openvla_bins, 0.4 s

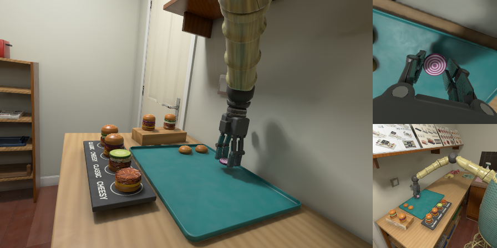R 142 116 684, -13 97 21, 48 25 -84, 51. Base. Camera 285, 14 -97 -21

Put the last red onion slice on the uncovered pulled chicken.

77 108 79 128 128 129 112 128 128 128
